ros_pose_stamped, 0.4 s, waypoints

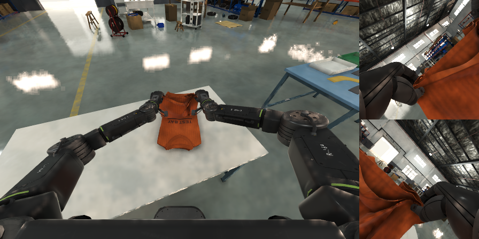R 697 -104 1068, 64 11 -76, 75 13 65, 0, tips 22 41 101, 16 54 107, 3 47 104, -11 43 103, -23 44 92. L 695 107 1059, 64 -9 -76, -75 12 -65, 0, tips 14 -41 100, 19 -55 107, 4 -52 107, -11 -44 103, -24 -45 92. Base. Head 0 50. Camera 132 0 1540, 64 0 -77, 0 -100 0
right_pose: {position: {x: 0.6967, y: -0.1036, z: 1.0682}, orientation: {x: 0.605, y: 0.718, z: 0.263, w: 0.222}}
right_gripper: {position: 0.0000}
right_thumb: {thumb_x: 0.0217, thumb_y: 0.0410, thumb_z: 0.1011}
right_index: {index_x: 0.0159, index_y: 0.0544, index_z: 0.1065}
right_middle: {middle_x: 0.0033, middle_y: 0.0467, middle_z: 0.1044}
right_ring: {ring_x: -0.0109, ring_y: 0.0430, ring_z: 0.1026}
right_little: {little_x: -0.0234, little_y: 0.0445, little_z: 0.0918}
left_pose: {position: {x: 0.6955, y: 0.1074, z: 1.0594}, orientation: {x: -0.611, y: 0.713, z: -0.260, w: 0.225}}
left_gripper: {position: 0.0005}
left_thumb: {thumb_x: 0.0135, thumb_y: -0.0408, thumb_z: 0.1002}
left_index: {index_x: 0.0191, index_y: -0.0554, index_z: 0.1070}
left_middle: {middle_x: 0.0041, middle_y: -0.0524, middle_z: 0.1065}
left_ring: {ring_x: -0.0110, ring_y: -0.0443, ring_z: 0.1026}
left_little: {little_x: -0.0236, little_y: -0.0452, little_z: 0.0918}
base: {forward: 0.0000, left: 0.0000, turn_left: 0.000}
head: {pan: 0.001, tilt: 0.872}

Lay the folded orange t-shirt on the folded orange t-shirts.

right_pose: {position: {x: 0.6356, y: -0.1038, z: 1.0125}, orientation: {x: 0.601, y: 0.715, z: 0.272, w: 0.230}}
right_thumb: {thumb_x: 0.0185, thumb_y: 0.0667, thumb_z: 0.0835}
right_index: {index_x: 0.0165, index_y: 0.0278, index_z: 0.0949}
right_middle: {middle_x: 0.0044, middle_y: 0.0382, middle_z: 0.0998}
right_little: {little_x: -0.0234, little_y: 0.0449, little_z: 0.0918}
left_pose: {position: {x: 0.6389, y: 0.1068, z: 1.0048}, orientation: {x: -0.608, y: 0.709, z: -0.271, w: 0.233}}
left_gripper: {position: 0.0000}
left_thumb: {thumb_x: 0.0173, thumb_y: -0.0645, thumb_z: 0.0850}
left_index: {index_x: 0.0163, index_y: -0.0283, index_z: 0.0947}
left_middle: {middle_x: 0.0039, middle_y: -0.0390, middle_z: 0.1001}
left_ring: {ring_x: -0.0108, ring_y: -0.0441, ring_z: 0.1022}
left_little: {little_x: -0.0236, little_y: -0.0457, little_z: 0.0918}
